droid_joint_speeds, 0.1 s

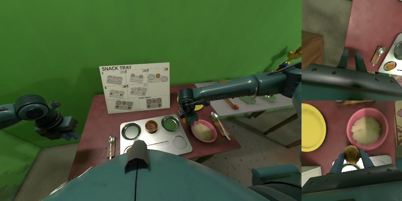R joints 93 43 -119 115 -109 83 -25, 397 -246 72, 7 -33 -94, -98 -19 0, 49. L joints 71 79 -86 127 78 -81 53, 337 322 113, 1 0 -100, 7 -100 0, 22. Torso joints 401. Base. Camera 109 -8 549, 69 -7 -72, -10 -100 0

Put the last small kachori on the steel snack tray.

[-0.24, -0.30, 0.01, 0.54, -0.16, 0.20, 0.87, 0.58, 0.00, 0.00, 0.00, 0.00, 0.00, 0.00, 0.00, 0.80, 0.000, 0.000, 0.000, 0.00]
